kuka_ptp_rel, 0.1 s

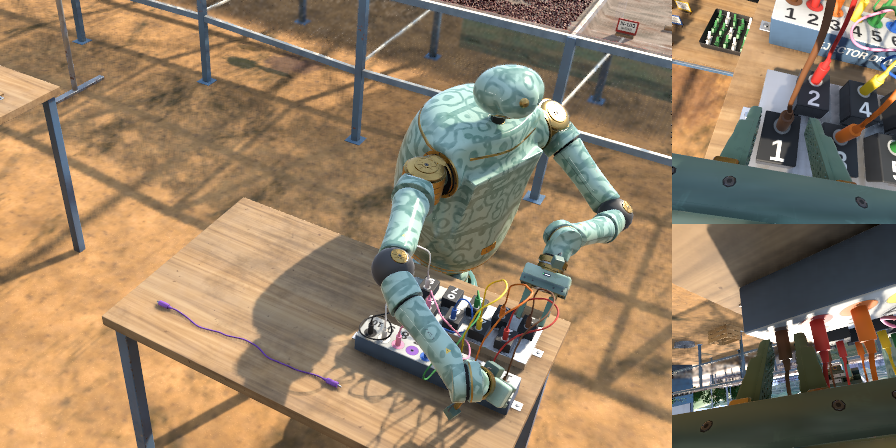R joints 96 61 -100 56 -70 109 37, 529 -404 71, -7 76 -64, -100 -9 0, 22. L joints 70 6 -76 105 61 -70 43, 439 -187 72, 26 -72 -64, -94 -34 0, 44. Torso joints 241. Base. Camera 1119 -1431 1341, -59 53 -61, 64 76 4

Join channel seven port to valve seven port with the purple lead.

R: PTP_REL {A1 0.06, A2 -0.25, A3 -0.10, A4 -0.65, A5 -0.15, A6 0.48, A7 -0.47}
R: GRIP(26.5)
L: PTP_REL {A1 0.02, A2 0.12, A3 0.02, A4 0.20, A5 0.06, A6 -0.09, A7 0.09}
